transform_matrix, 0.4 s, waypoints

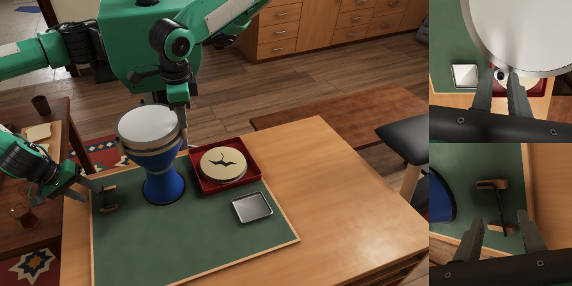R 498 -258 70, -4 51 -86, 8 -86 -51, 43. L 524 44 297, 0 0 -100, -100 8 0, 18. Base. Camera 1113 7 753, -72 14 -68, 23 97 -4
right matrix: 0.996 0.083 -0.045 0.498 0.094 -0.858 0.506 -0.258 0.003 -0.508 -0.862 0.070; gripper: 0.043
left matrix: -0.084 -0.996 -0.001 0.524 -0.996 0.084 0.003 0.044 -0.003 0.001 -1.000 0.297; gripper: 0.018
base: 0.000 0.000 0.000

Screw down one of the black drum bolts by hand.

right matrix: 0.996 0.083 -0.045 0.498 0.094 -0.857 0.506 -0.259 0.004 -0.508 -0.861 0.070
left matrix: -0.645 -0.764 0.000 0.524 -0.764 0.645 0.002 0.044 -0.001 0.001 -1.000 0.297; gripper: 0.000
